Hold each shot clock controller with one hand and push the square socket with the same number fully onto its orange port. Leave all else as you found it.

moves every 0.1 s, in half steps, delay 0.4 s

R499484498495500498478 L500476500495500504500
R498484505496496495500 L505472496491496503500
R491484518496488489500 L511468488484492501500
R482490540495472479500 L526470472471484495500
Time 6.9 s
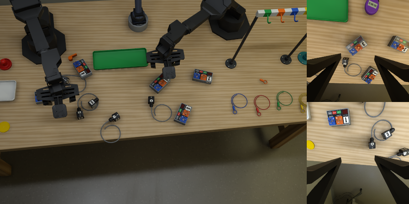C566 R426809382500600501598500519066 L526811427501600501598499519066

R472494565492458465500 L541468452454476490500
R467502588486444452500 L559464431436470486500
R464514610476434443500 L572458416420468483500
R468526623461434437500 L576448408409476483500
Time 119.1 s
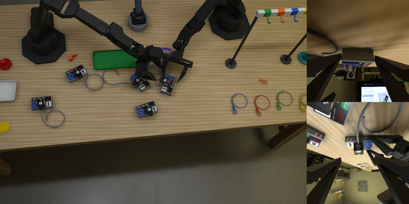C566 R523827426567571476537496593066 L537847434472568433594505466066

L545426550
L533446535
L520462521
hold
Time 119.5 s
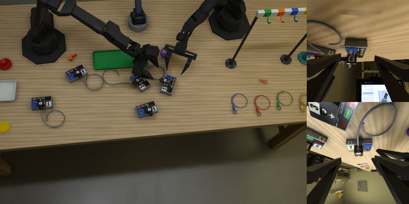C566 R521827427567571476537496593066 L540836440471567432594505465066

hold
hold
hold
hold
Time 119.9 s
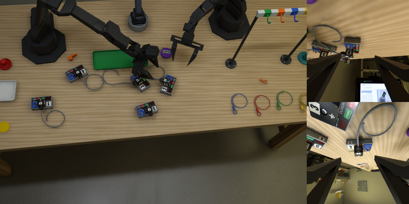C566 R521827427567571476537496593066 L546830447471567432594506466066

hold
hold
hold
hold
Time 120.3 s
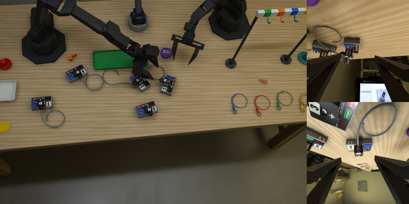C566 R521827427567571476537496593066 L547830447471567432594506466066

hold
hold
hold
hold
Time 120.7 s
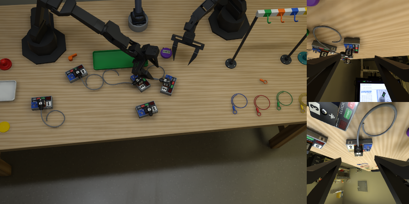C566 R521827427567571476537496593066 L547830447471567432594506466066

done
